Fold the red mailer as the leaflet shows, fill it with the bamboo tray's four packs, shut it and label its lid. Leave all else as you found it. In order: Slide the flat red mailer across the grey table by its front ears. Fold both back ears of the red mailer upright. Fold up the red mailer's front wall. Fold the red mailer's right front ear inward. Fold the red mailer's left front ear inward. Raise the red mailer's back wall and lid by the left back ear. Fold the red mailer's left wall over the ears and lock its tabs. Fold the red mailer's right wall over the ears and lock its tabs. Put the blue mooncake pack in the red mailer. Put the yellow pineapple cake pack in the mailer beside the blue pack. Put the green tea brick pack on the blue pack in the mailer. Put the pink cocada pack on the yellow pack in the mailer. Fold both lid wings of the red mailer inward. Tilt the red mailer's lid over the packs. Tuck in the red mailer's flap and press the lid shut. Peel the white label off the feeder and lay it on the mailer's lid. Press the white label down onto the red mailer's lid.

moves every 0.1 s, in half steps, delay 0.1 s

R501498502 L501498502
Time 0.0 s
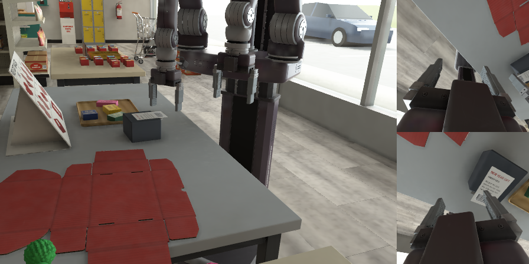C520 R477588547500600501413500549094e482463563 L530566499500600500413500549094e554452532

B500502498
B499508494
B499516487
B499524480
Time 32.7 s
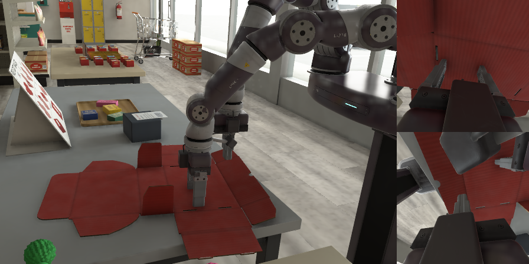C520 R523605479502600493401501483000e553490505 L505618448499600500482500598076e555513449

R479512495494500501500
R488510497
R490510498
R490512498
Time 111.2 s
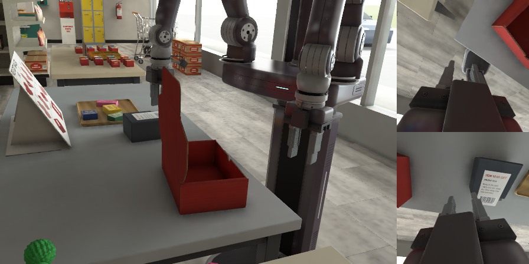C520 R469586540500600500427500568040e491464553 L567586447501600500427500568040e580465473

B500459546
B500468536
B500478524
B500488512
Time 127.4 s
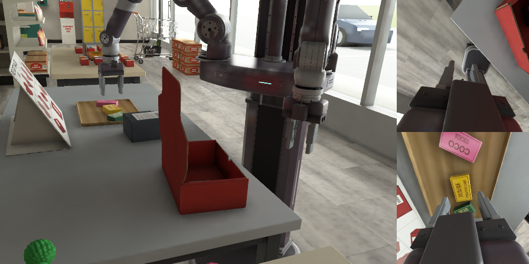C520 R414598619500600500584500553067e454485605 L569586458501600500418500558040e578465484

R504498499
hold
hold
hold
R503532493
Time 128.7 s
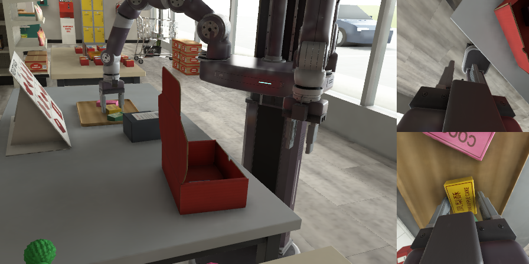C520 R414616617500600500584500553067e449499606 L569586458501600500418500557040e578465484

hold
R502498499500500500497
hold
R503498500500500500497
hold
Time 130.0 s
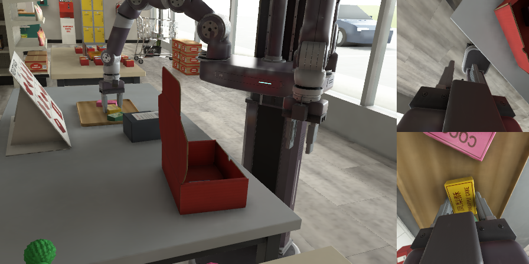C520 R414616617499600500584501554054e449498606 L569586458501600500418500557040e578465484

R503484500500500500497
R503458500
R504424495
R510394486500498500497
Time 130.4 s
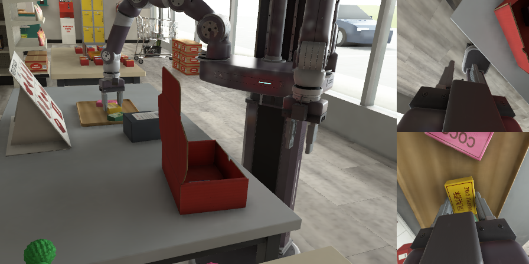C520 R414611617500600500584500554054e451492605 L569586458501600500418501558040e578465484

R522396462502494499500
R538426426505486497500
R552460397507482495500
R558482385507480495500
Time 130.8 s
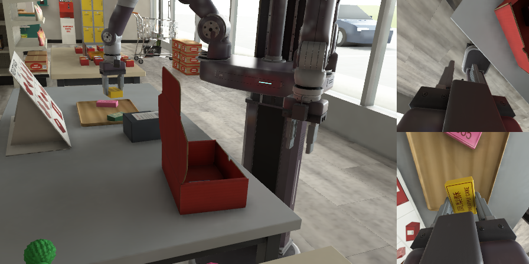C520 R420593606500600503580498560054e458476594 L569586458501600500418500557040e578465484

R563492384504478495500
R569494387504478495500
R577494391504480495500
R582496395504480495500
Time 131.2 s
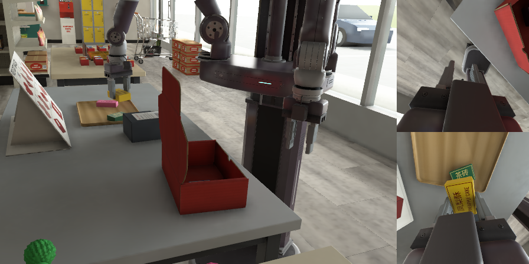C520 R433591583502600508570493571054e464471578 L569586458501600500418501557040e578465484

R589496400504482495500
R595498406504482495500
R601500411504482495500
R605500416504484495500
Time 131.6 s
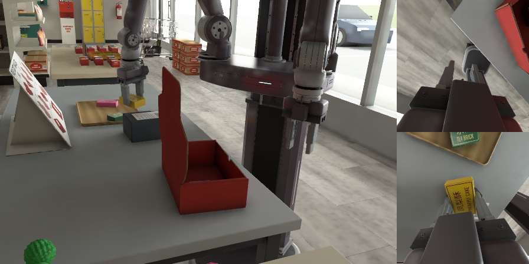C520 R451591563504599513560488579054e474468563 L569586458501600500418501557040e578465484

R607500419502484496500e552492429 Le501500502
R609500422502484496500
R609500422503484493500
R609500422503484493500
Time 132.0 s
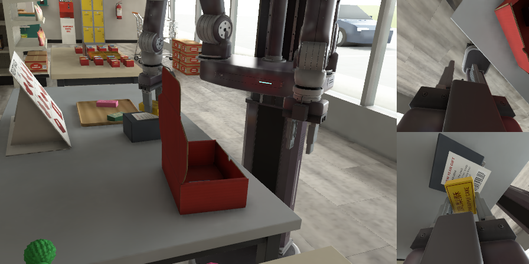C520 R473591546503599517550484585054e486467548 L569586458501600500418500558040e578465484

R607500419501482494500
R600500412499478496500
R587500401497472495500
R570502391494466495500
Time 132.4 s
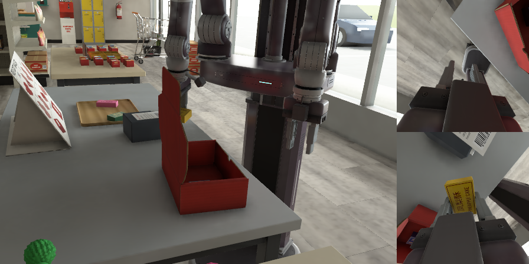C520 R493591528502598519537481591054e501468536 L569586458501600500418500557040e578465484

R551502378489460495500
R532502372485454496500
R518500370482450496500
R508500367480448497500
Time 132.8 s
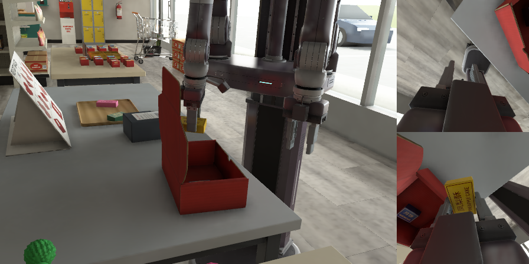C520 R502591503499599513508488599054e508473527 L569586458501600500418500558040e578465484

R504500377482452498500
R502500406484462499500
R502498440489476498500
R500498473494488499500
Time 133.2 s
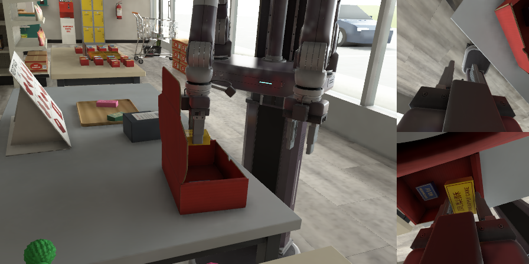C520 R503592480499600502477498597054e509479521 L569586458500600500418500558040e578465484

hold
hold
hold
R500498503
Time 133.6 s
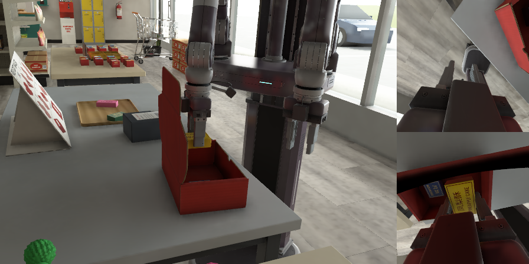C520 R503592478499600500474499597054e509479521 L569586458500600500418500557040e578465484

hold
R498498504
hold
R498498504
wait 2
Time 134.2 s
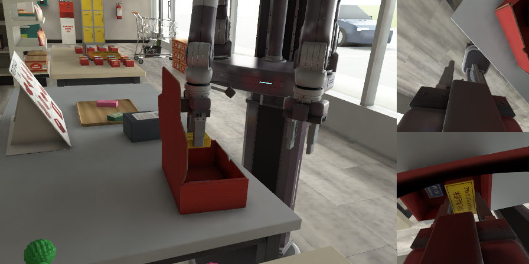C520 R503592478499600500474499597054e509479521 L569586458500600500418500558040e578465484

R497516502499500498500 Le503504508
R497538502499502498500
R497562502499502498500
R498578501
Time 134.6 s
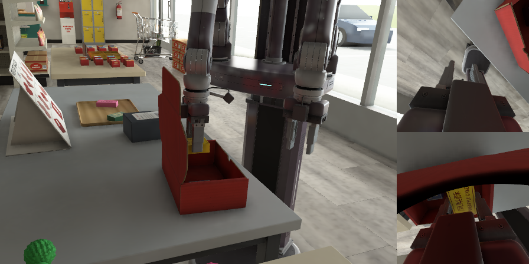C520 R502599478500600500475500597054e508485519 L569586458500600500418500557040e579465485

R500584503
R501576502
R501554502
R501532504
